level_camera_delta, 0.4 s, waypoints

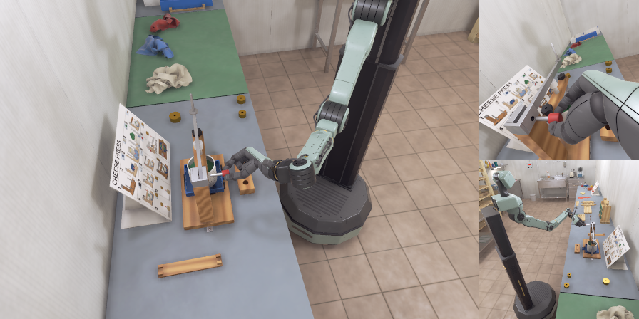R -61 857 692, -84 53 -11, -12 0 99, 7, tips 19 38 148, 21 73 150, 8 54 76, -13 52 68. Base. Camera 1969, -2 75 66, 100 3 0

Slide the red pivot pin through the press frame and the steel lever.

R489500497500501501493t501515496i502486496m500499500r500499500 B500500500
